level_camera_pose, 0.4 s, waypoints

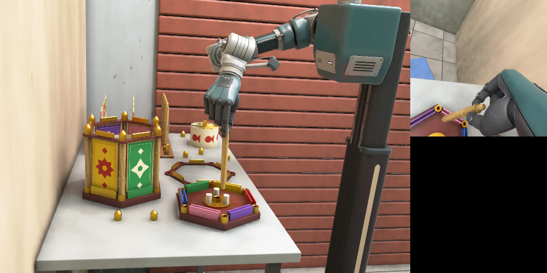R 69 270 990, 0 100 0, -36 0 -93, 4, tips 18 32 124, 18 57 126, 7 45 62, -11 43 56, -22 42 50. Base. Camera 514, 2 28 96, 100 -7 0
R517567498500600500464500407004t500500500i500500500m500500500r500500500l500500500 B500500500

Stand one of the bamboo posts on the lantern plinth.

R521579487499600499469499405000t502517495i501484493r500499500
